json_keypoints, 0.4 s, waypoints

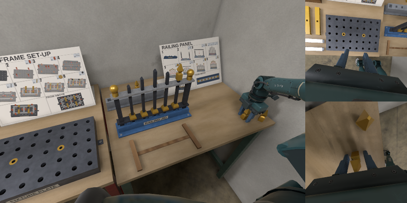R 403 -651 17, 0 0 -100, -100 10 0, 43. L 386 268 332, 34 -6 -94, -17 -99 0, 43. Base. Head -21 42. Camera 108 -30 569, 69 -26 -67, -35 -94 0
{"right": {"points": [403.1, -650.6, 136.6, 434.3, -654.3, 16.5, 371.3, -648.0, 16.6]}, "left": {"points": [344.9, 274.8, 444.5, 380.4, 237.0, 331.8, 391.0, 298.8, 331.8]}, "base": [0.0, 0.0, 0.000], "head": [-0.361, 0.734]}

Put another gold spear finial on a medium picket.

{"right": {"points": [403.2, -650.4, 135.7, 414.6, -652.3, 15.7, 391.4, -649.9, 15.8]}, "left": {"points": [344.9, 274.9, 444.5, 380.3, 237.1, 331.8, 390.9, 298.9, 331.9]}}
